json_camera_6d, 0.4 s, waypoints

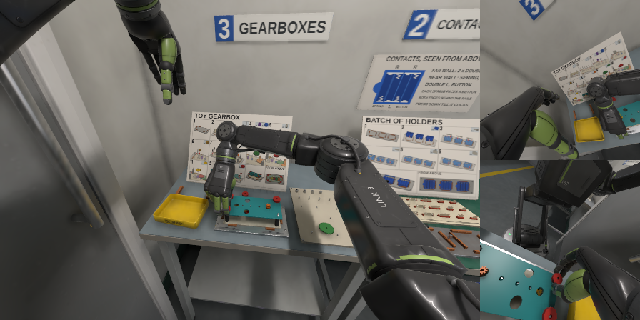R -41 144 526, 1 86 50, -27 49 -83, 17, tips 15 31 124, 24 63 125, 6 63 124, -10 42 56, -22 41 51. L -138 -142 367, 0 87 49, 10 49 -87, 96, tips 15 12 123, 21 -106 124, 4 -106 125, -13 -107 122, -28 -104 102. Base. Camera 446, 0 -87 -50
{"right": {"position": [-0.041, 0.144, 0.526], "rotation": [0.963, 0.123, -0.241, -0.270, 0.487, -0.831], "gripper": 0.017, "thumb": [0.015, 0.031, 0.124], "index": [0.024, 0.063, 0.125], "middle": [0.006, 0.063, 0.124], "ring": [-0.010, 0.042, 0.056], "little": [-0.022, 0.041, 0.051]}, "left": {"position": [-0.138, -0.142, 0.367], "rotation": [0.995, -0.046, 0.084, 0.096, 0.488, -0.867], "gripper": 0.096, "thumb": [0.015, 0.012, 0.123], "index": [0.021, -0.106, 0.124], "middle": [0.004, -0.106, 0.125], "ring": [-0.013, -0.107, 0.122], "little": [-0.028, -0.104, 0.102]}, "base": [0.000, 0.000, 0.000]}

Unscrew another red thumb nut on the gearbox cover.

{"right": {"position": [-0.041, 0.144, 0.525], "rotation": [0.994, -0.073, 0.084, 0.109, 0.487, -0.867], "gripper": 0.002, "thumb": [0.016, 0.049, 0.119], "index": [0.022, 0.055, 0.122], "middle": [0.006, 0.055, 0.122], "ring": [-0.011, 0.042, 0.056], "little": [-0.021, 0.041, 0.051]}, "left": {"position": [-0.138, -0.142, 0.367], "rotation": [0.995, -0.047, 0.083, 0.096, 0.488, -0.867], "gripper": 0.096, "thumb": [0.015, 0.012, 0.123], "index": [0.021, -0.106, 0.124], "middle": [0.004, -0.106, 0.125], "ring": [-0.013, -0.107, 0.122], "little": [-0.028, -0.104, 0.102]}, "base": [0.000, 0.000, 0.000]}
